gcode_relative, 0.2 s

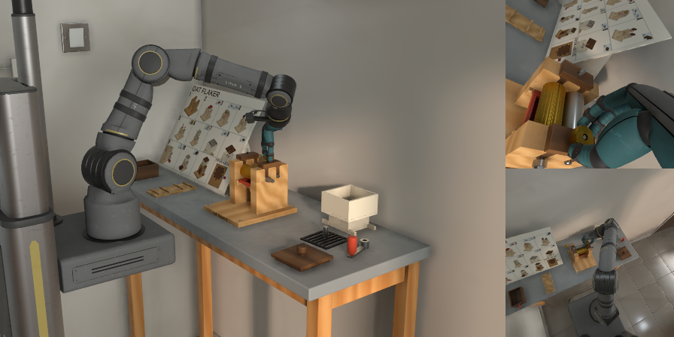R 472 -72 162, 0 -1 -100, 45 89 -1, 17, tips 13 25 104, 20 54 105, 5 55 105. Base. Camera -492 -1412 610, 54 79 -28, 83 -56 -1

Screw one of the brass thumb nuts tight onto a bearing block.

G91 G1 X0.1 Y0.3 Z-0.1 A0.0 B0.1 C-20.9 S2.0
